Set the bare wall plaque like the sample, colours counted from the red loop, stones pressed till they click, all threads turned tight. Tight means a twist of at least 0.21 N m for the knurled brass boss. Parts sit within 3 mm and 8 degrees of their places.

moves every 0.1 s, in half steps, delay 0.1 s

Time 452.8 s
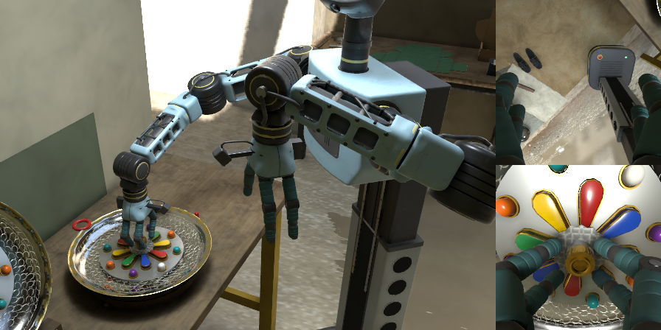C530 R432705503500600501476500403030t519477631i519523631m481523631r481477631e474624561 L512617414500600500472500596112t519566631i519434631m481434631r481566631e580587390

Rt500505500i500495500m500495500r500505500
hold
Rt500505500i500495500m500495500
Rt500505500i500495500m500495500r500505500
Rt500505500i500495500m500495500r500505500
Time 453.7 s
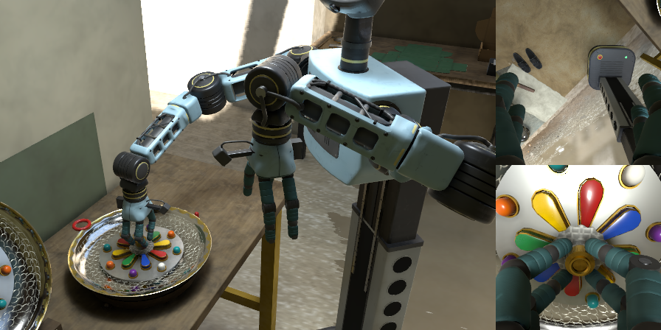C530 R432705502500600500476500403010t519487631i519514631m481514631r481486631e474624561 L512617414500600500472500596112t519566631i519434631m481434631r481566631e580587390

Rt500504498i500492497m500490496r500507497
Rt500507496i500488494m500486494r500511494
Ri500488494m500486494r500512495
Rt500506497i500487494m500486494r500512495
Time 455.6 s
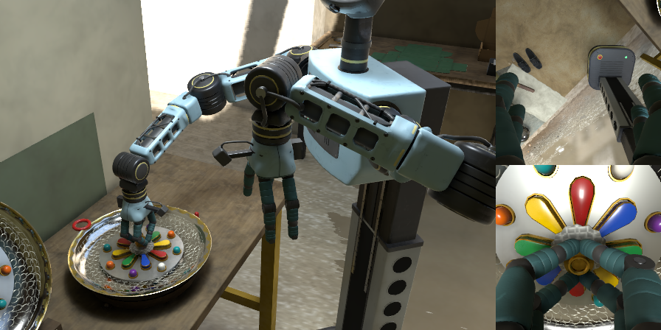C530 R431705502500600500460500408000t519495628i519508629m481508629r481494629e475625561 L512617414500600500472500596112t519566631i519434631m481434631r481566631e580587390

R502498505500554500500
R502498505500554500500e500496496
R502498505500554500500
R502498505500554500500
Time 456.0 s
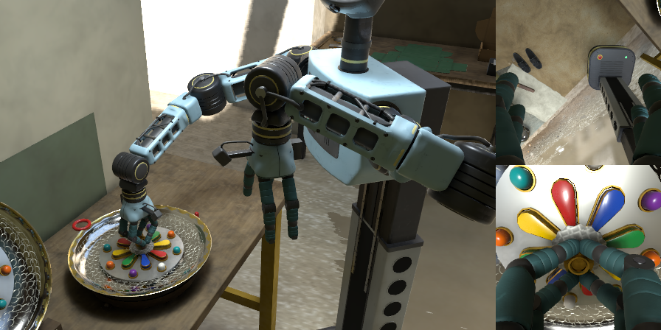C530 R431705502500600500436501423000t519495628i519508629m481508629r481494629e475625561 L512617414500600500472500596112t519566631i519434631m481434631r481566631e580587390

R502498505500554500500
R502498505499554502500
R502498505499554502500
R502498505500554500500
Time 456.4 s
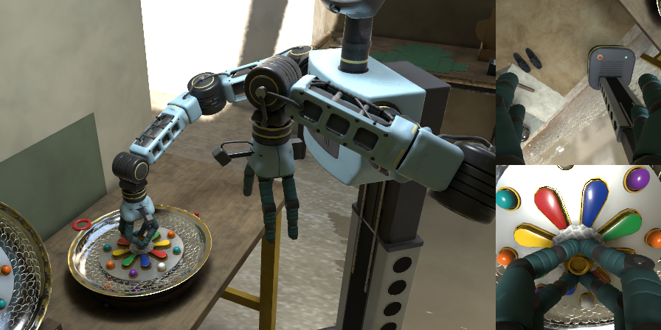C530 R431705502500600500417500444000t519495628i519508629m481507629r481494629e475625561 L512617414500600500472500596112t519566631i519434631m481434631r481566631e580587390

R502498505500554500500
R502498505500554500500
R502498505500554500500
R502498505500554500500e500496496
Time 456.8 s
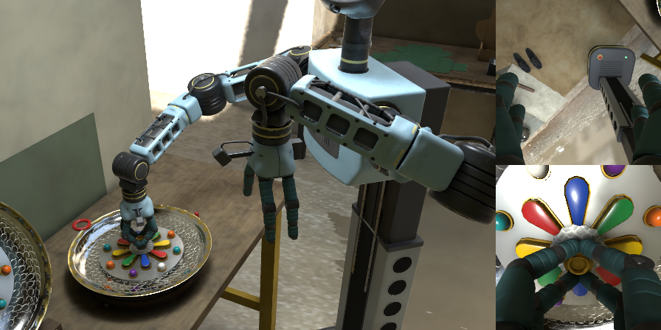C530 R431705502500600500404500470000t519495628i519507629m481507629r481494629e475625561 L512617414500600500472500596112t519566631i519434631m481434631r481566631e580587390

R502498505500554500500
R504498506500556500500
R504498506500556500500
R502498505502554501500
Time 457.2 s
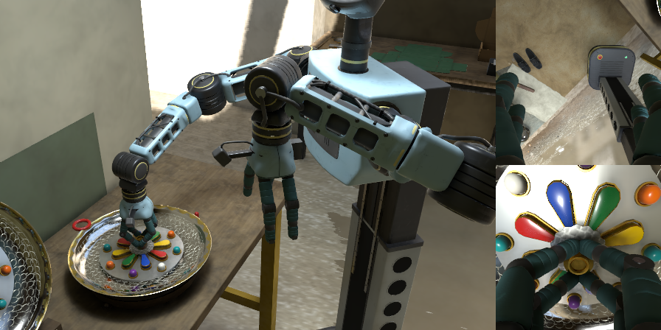C530 R431705502501600500400501499000t519495628i519507629m481507629r481494629e474625561 L512617414500600500472500596112t519566631i519434631m481434631r481566631e580587390

R502498505502554501500
R504498506500554500500
R504500506500554500500
R504500506500554500500
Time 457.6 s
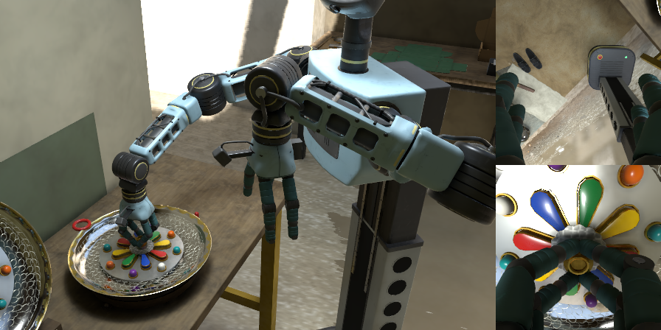C530 R431705502500600500404500527000t519495628i519507629m481507629r481494629e475625561 L512617414500600500472500596112t519566631i519434631m481434631r481566631e580587390

R504498506500556500500
R504498506500556500500
R504500506500554500500e500496496
R504498506500554500500
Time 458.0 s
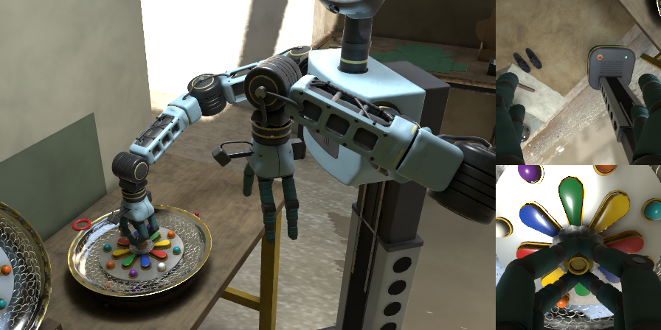C530 R431705502501600500416501554000t519495628i519507629m481507629r481494629e475626561 L511617414500600500472500596112t519566631i519434631m481434631r481566631e580587390

R504498506500554500500
R504498506500556500500
R504498506500554500500
R505498504500546500500
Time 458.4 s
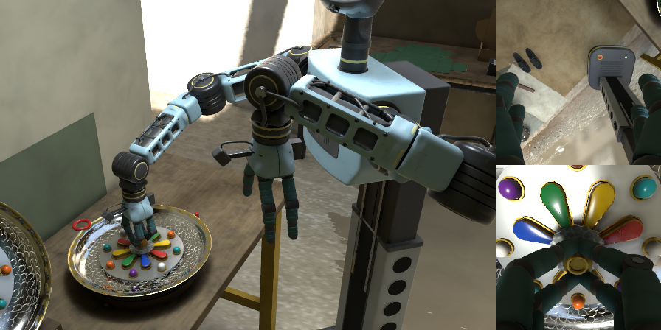C530 R431705502501600500434500575000t520494629i519506629m481507629r481495629e475625561 L511617414500600500472500596112t519566631i519434631m481434631r481566631e580587390

R506498502500534500500t499506497i500489494m500488494r500510494
R506498502500526500500t499504499i500492496m500491496r500507497
R506498502500522500500t499504499i500493497m500492497r500506497
R506498502500520500500t498504499i500494497m500493497r500505498
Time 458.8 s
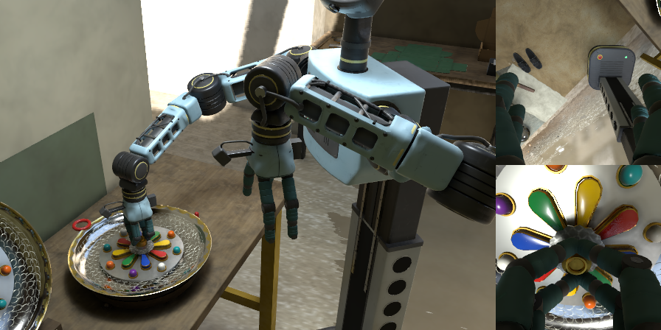C530 R431705503500600500449501586000t520494629i519505629m481505629r481496628e475625562 L511617414500600500472500596112t519566631i519434631m481434631r481566631e580587390

R503498503500496500500t498504499m500493497
hold
Ri500494497
Ri500493497
